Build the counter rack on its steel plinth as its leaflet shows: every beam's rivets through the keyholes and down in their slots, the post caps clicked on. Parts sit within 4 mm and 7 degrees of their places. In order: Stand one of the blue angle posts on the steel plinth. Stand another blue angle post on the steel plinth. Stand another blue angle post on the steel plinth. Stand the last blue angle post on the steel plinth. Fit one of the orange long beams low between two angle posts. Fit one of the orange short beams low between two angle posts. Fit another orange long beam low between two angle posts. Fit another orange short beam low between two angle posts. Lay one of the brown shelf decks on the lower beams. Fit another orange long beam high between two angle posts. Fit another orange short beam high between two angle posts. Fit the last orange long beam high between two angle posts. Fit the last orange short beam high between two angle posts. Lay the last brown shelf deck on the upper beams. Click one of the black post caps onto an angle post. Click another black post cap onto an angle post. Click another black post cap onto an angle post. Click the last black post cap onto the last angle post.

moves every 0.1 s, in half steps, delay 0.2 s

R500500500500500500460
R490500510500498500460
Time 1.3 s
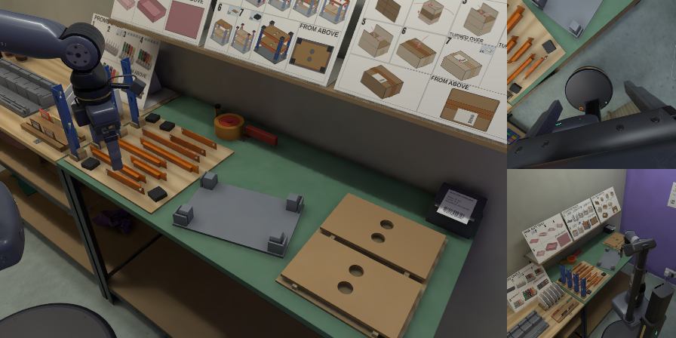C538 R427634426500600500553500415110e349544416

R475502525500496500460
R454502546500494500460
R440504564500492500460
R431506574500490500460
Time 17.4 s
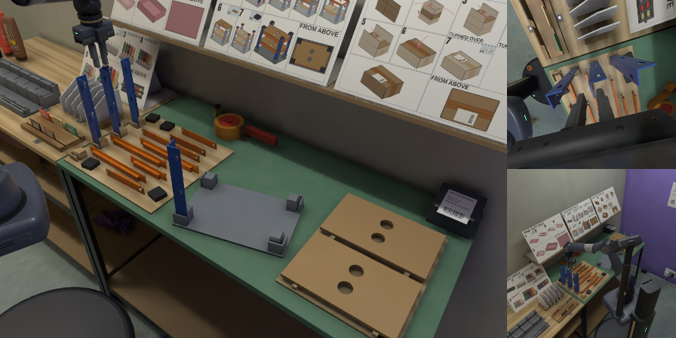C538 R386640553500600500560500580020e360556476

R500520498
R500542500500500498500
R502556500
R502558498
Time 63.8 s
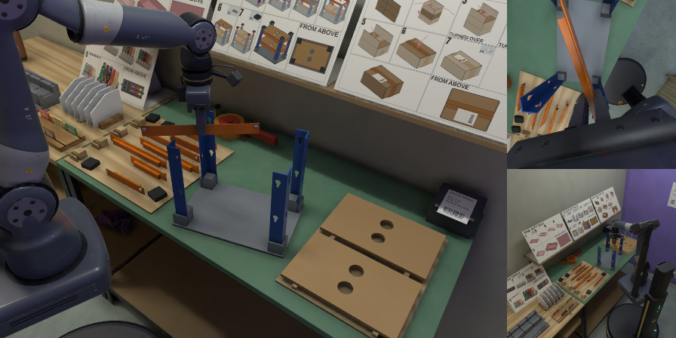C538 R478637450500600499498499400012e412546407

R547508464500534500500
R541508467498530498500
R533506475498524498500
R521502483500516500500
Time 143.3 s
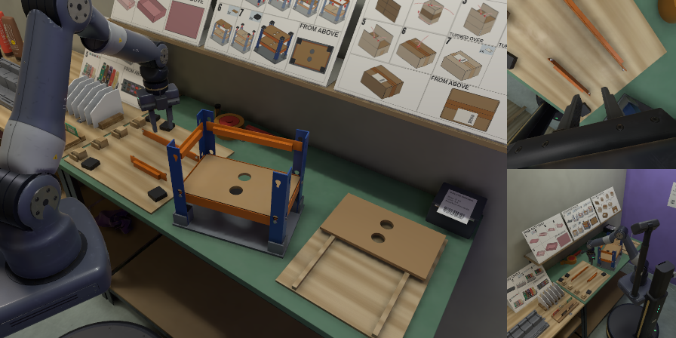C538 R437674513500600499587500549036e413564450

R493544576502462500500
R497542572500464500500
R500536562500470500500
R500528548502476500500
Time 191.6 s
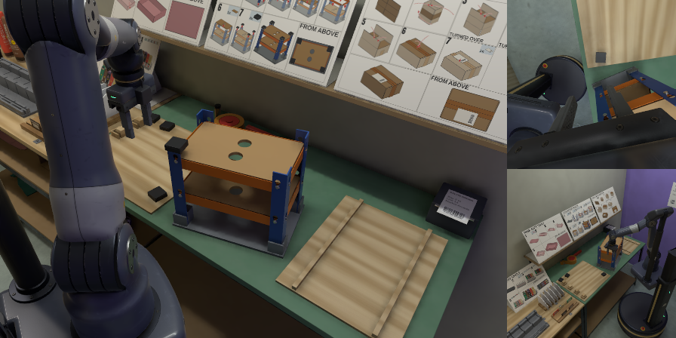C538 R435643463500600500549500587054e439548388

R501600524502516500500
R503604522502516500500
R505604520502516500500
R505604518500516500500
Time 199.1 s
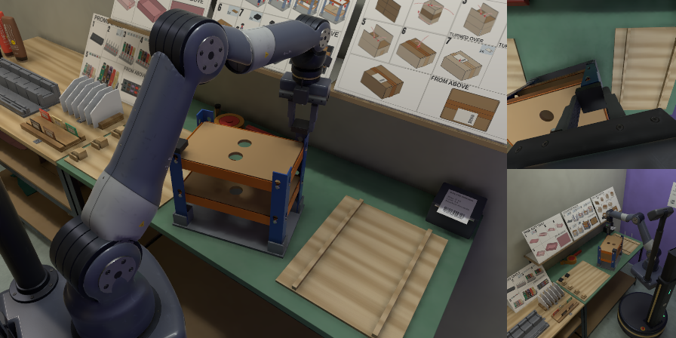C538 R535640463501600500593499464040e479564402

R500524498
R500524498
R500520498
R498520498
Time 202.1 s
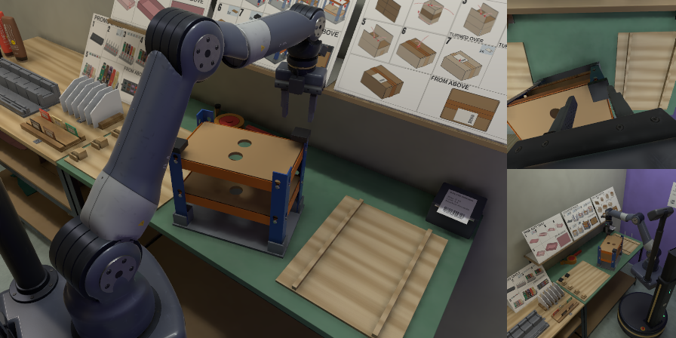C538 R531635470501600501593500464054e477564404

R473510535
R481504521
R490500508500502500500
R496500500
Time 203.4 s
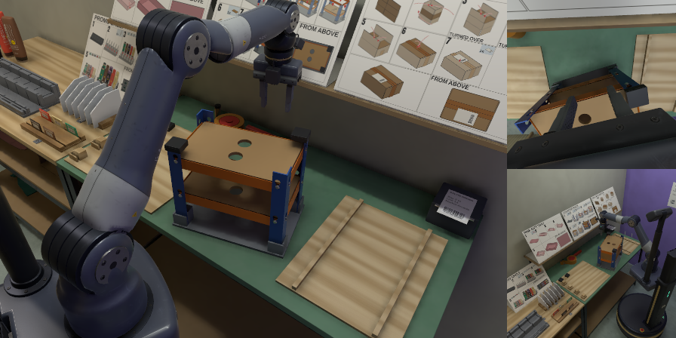C538 R517636484501600501593500463054e467566415

B480552501
B478557500
B476561500
B476563501
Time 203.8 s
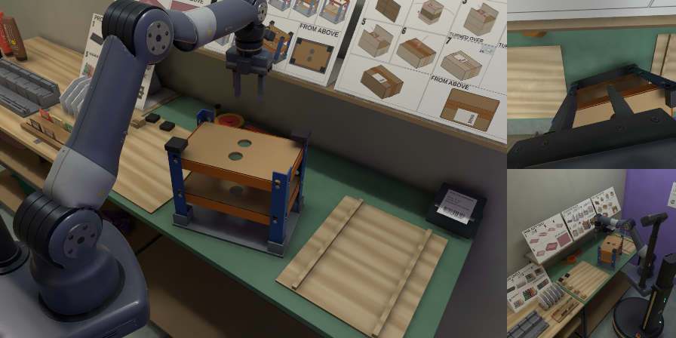C538 R497636499501600501593500463054e448566429

B476564501
B476563501
B477560500
B478555500
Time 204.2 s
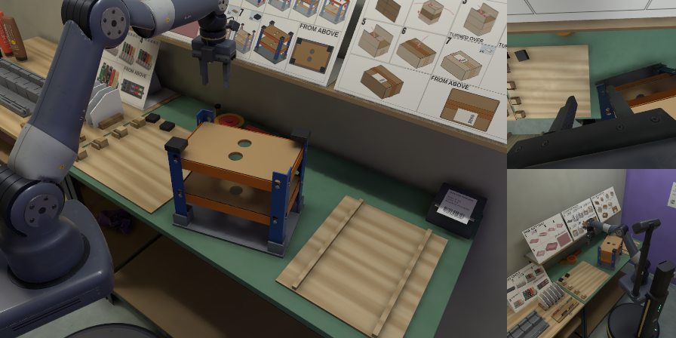C538 R473636517501600501593500463054e424567448

B480551501
B483544501
B486537500
B489530500
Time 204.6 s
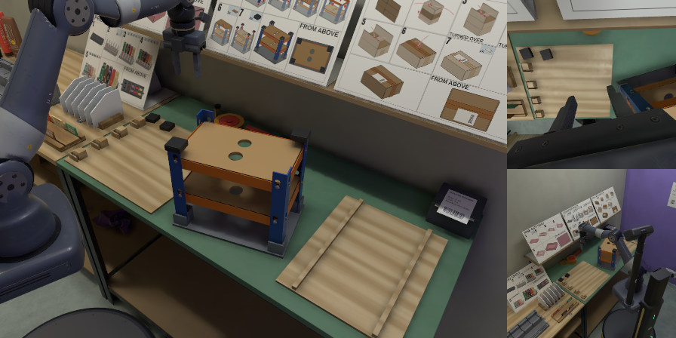C538 R453636532501600501593500463054e405566462

B492520500
B496510500
hold
hold
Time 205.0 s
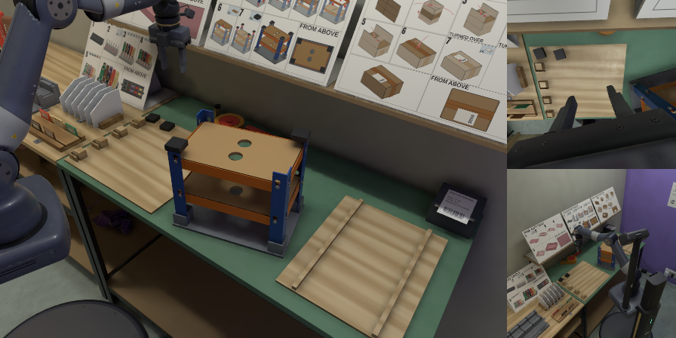C538 R445636538501600501593500463054e397566468

hold
hold
hold
hold
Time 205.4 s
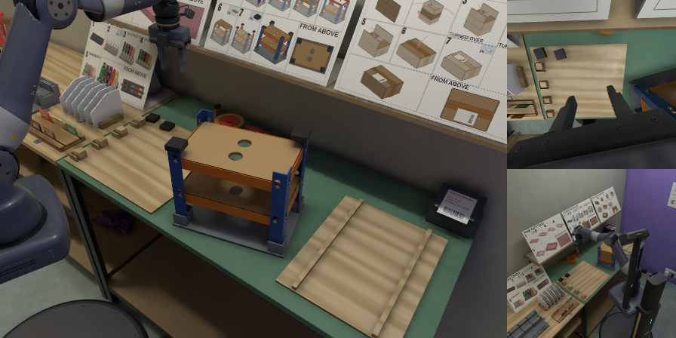C538 R446636538501600501593500463054e397567468

R486516506
R469536517
R453556530
R443568536500502500500
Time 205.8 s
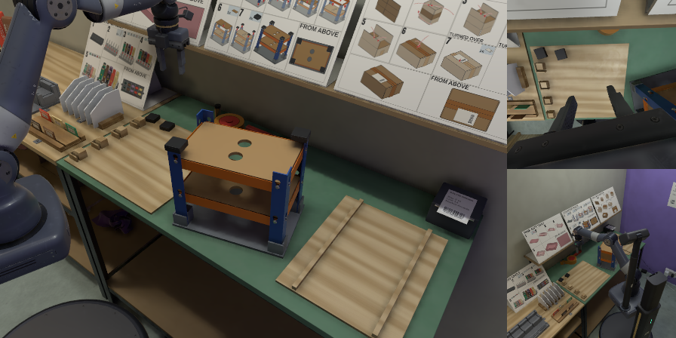C538 R443640540501600501593500463054e396567469

R439576540
R440576542
R440578544
R442578544500502500500
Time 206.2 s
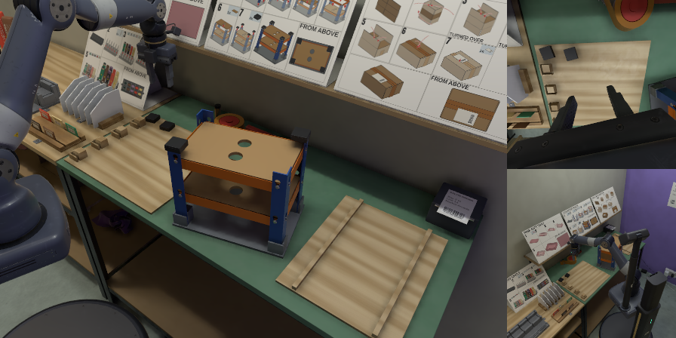C538 R430657549501600500593499462054e392571477

R444576544
R452568542
R463556535
R473542529
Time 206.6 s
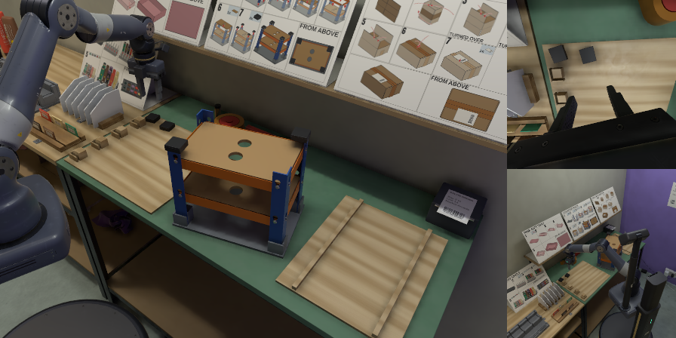C538 R418674559501600500592499461054e389580487

R479532523
R483532523
R483546537500502502500
R480560555
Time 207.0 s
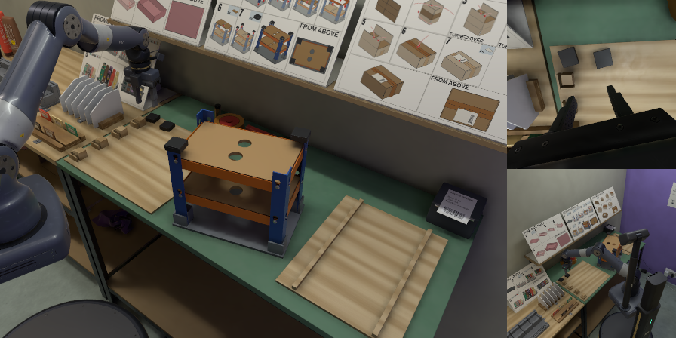C538 R413683565501600500592499461054e388588492

R488564564
R500558564
R506542550
R507522530
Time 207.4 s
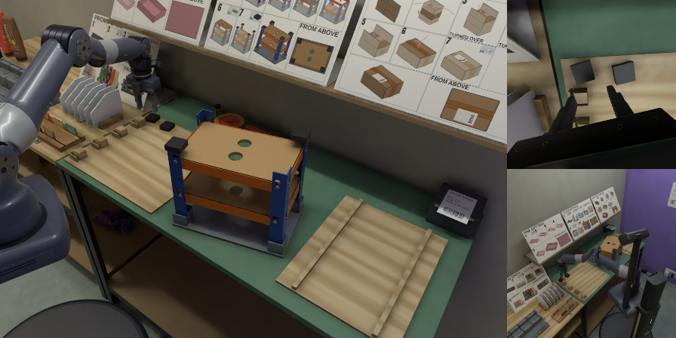C538 R411696579500600499592500461054e388610502

R504508514
hold
hold
hold
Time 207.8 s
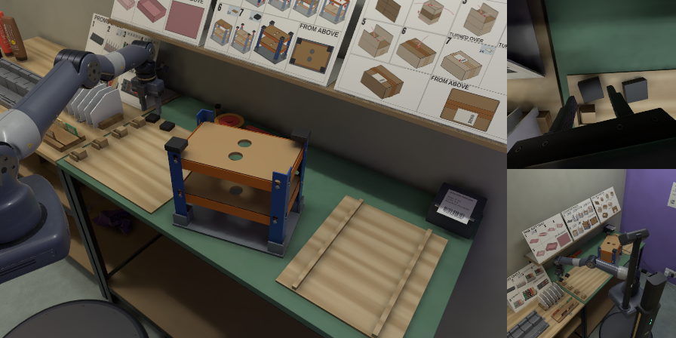C538 R412700583500600500592500461054e388620505

R500516498500502500500
R500532498
R500536496
R498526496
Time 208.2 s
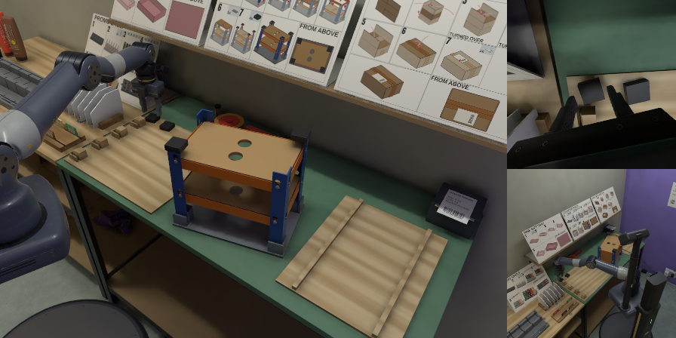C538 R412703583500600499592500460054e388623505

R498514498
hold
hold
R500498496500500500460
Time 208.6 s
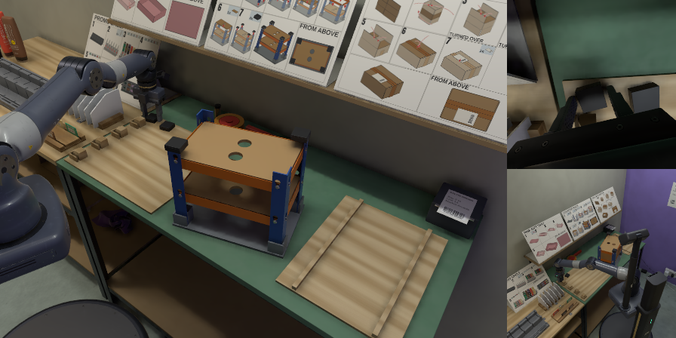C538 R412707583500600500592500460054e388626505

R500498496500500500460
R500498498500502500460
R500498498500500498460
hold
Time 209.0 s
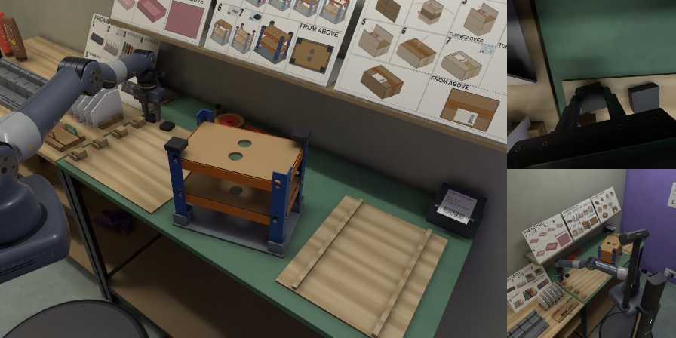C538 R412707583500600499591500459040e388626505

R498498496500500500500
hold
R500498498
hold
hold
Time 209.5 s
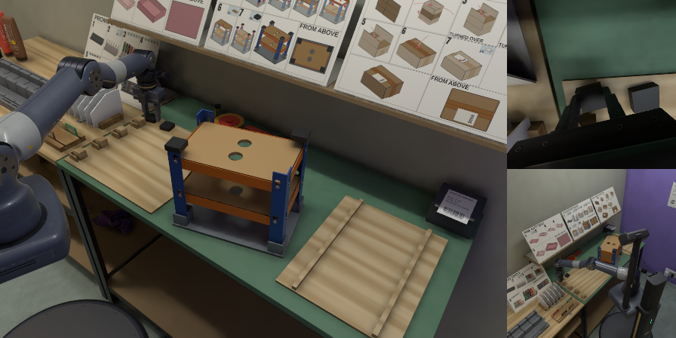C538 R412707583500600499591499459040e388626505

R500478496
R504456490
R515446475
R526448455
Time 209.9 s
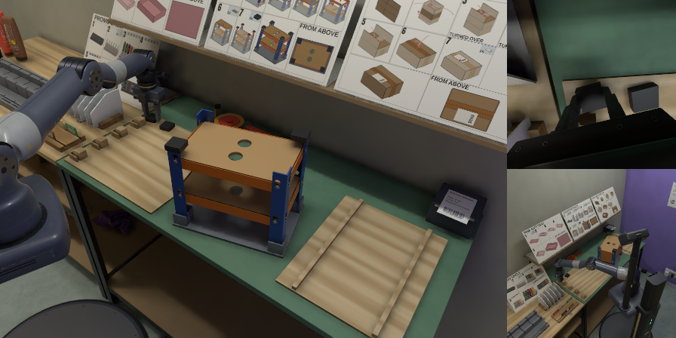C538 R412705583500600499591499459040e388621505

R536448439
R545446428
R549444422500498500500
R549444424
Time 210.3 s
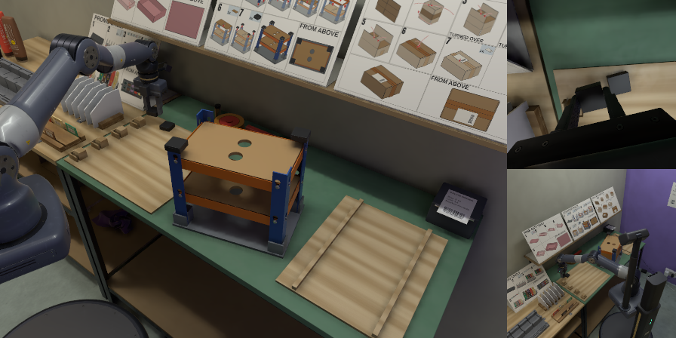C538 R419693573500600500591499459040e392600497

R547446424
R547446424
R549444422
R547446424498498500500
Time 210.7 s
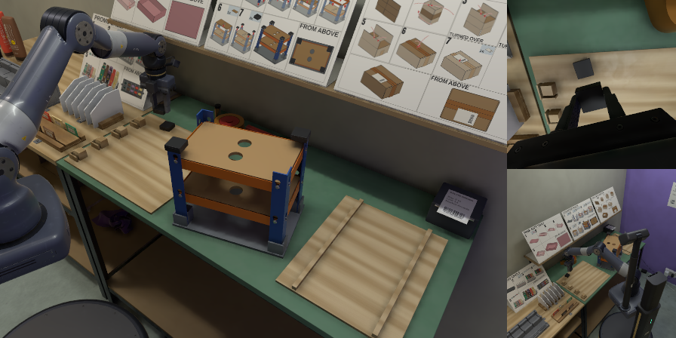C538 R429682556500600500592500460040e396584486

R547446424
R549446422
R549446422
R547446424500498500500
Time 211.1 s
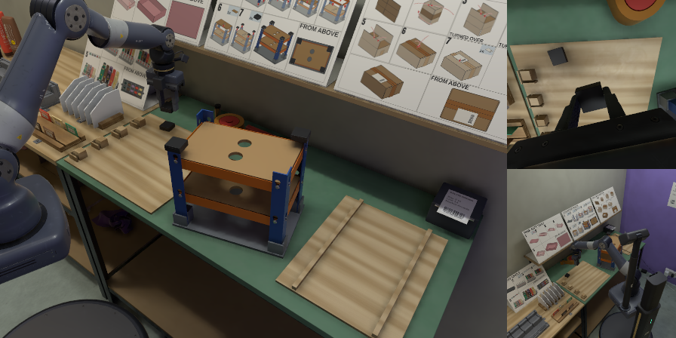C538 R440670540500600500592499461040e399572474

R547446424
R547446424
R547444422
R547446424
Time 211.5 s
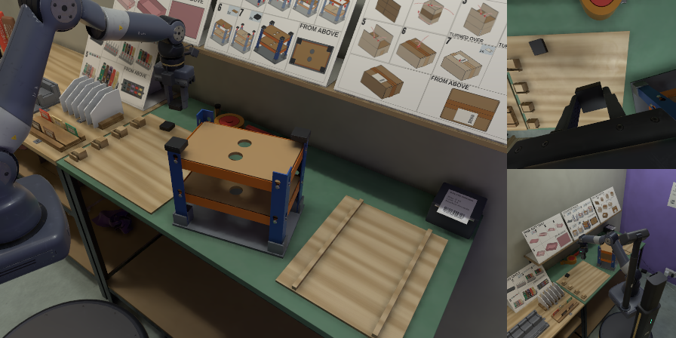C538 R450659523500600500593500462040e400564462

R549446422500498500500
R547448422
R547450422
R547454424
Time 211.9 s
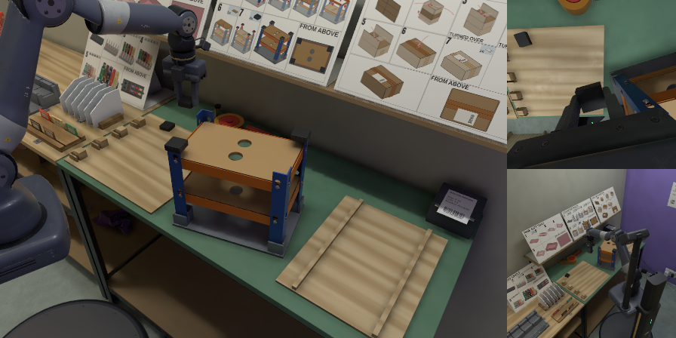C538 R461647506500600500593500463040e401559452

R542464431498498500500
R534478443
R521496463
R511508478
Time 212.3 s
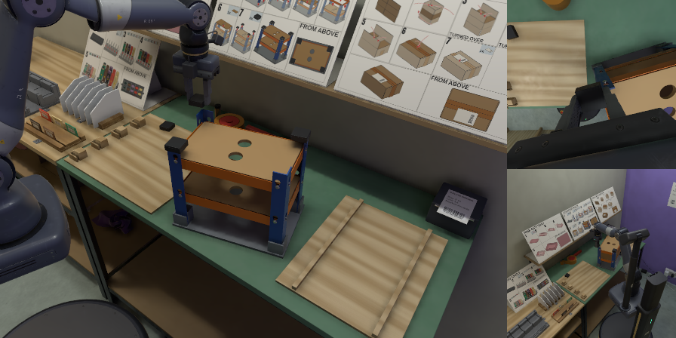C538 R471638491500600500593500464040e403557445

R504510490
hold
hold
hold
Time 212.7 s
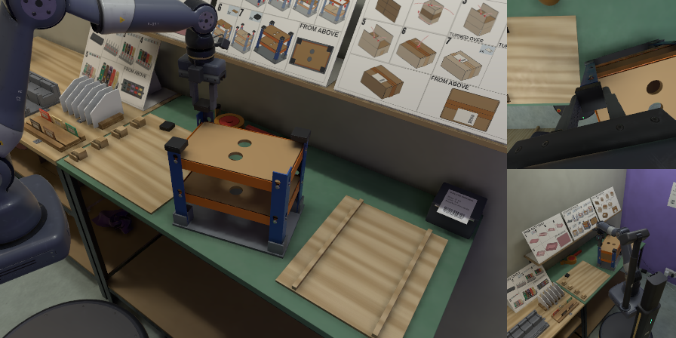C538 R473639487500600499593500464040e404558444

R498512498502500498500
R498526498504500498500
R498530498
R498526498
